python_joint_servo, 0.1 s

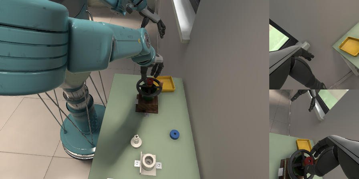R joints 122 50 -133 127 64 -30 42, 422 -145 975, -1 0 -100, 66 75 0, 33, tips 15 22 124, 24 71 125, 6 71 125. L joints 43 36 -42 136 27 -108 57, 422 164 985, 0 0 -100, -100 0 0, 96, tips 15 12 123, 21 -106 124, 4 -106 125. Torso joints 328. Base. Camera 386 -591 1387, -3 67 -74, 100 8 2
right.servo_j([2.133, 0.865, -2.328, 2.215, 1.108, -0.521, 0.733])
right.gripper.move(0.033)
right.move_thumb(0.015, 0.022, 0.124)
right.move_index(0.024, 0.071, 0.125)
right.move_middle(0.006, 0.071, 0.125)
left.servo_j([0.750, 0.623, -0.733, 2.382, 0.470, -1.893, 0.999])
left.gripper.move(0.096)
left.move_thumb(0.015, 0.012, 0.123)
left.move_index(0.021, -0.106, 0.124)
left.move_middle(0.004, -0.106, 0.125)
torso.move(0.328)
base.move(0.000, 0.000, 0.000)

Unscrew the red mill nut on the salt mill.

right.servo_j([1.963, 0.900, -2.105, 2.310, 0.858, -0.870, 1.175])
right.gripper.move(0.034)
right.move_index(0.024, 0.070, 0.125)
left.servo_j([0.751, 0.621, -0.727, 2.386, 0.472, -1.901, 0.996])
torso.move(0.325)
